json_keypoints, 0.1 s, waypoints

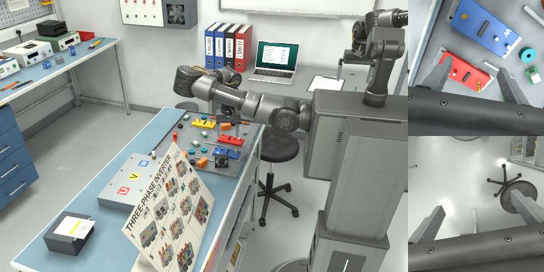R 462 -3 345, -1 0 -100, 0 100 0, 110. L 304 512 90, -1 0 -100, -22 98 0, 74. Base. Camera -955 271 928, 80 23 -55, 26 -97 -3
{"right": {"points": [463.3, -2.7, 465.1, 462.4, -67.9, 345.2, 462.4, 62.1, 345.0]}, "left": {"points": [305.5, 512.8, 210.2, 293.9, 558.3, 90.1, 314.2, 466.2, 90.3]}, "base": [0.0, 0.0, 0.000]}

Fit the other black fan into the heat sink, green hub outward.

{"right": {"points": [457.1, -3.0, 467.5, 457.0, -68.1, 347.5, 457.0, 61.9, 347.4]}, "left": {"points": [300.0, 512.8, 212.1, 290.1, 558.8, 92.1, 309.8, 466.6, 92.2]}, "base": [-72.9, 0.1, -0.002]}
